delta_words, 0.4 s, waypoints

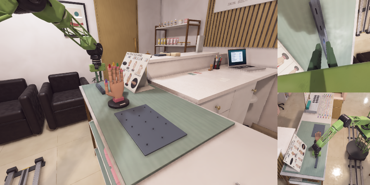R -316 281 946, 0 100 -1, -87 0 -50, 16. Base. Camera 362, -1 37 93, 100 3 0

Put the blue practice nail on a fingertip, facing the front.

R left 3 down 10 away 4 tipaway 0 B500500500
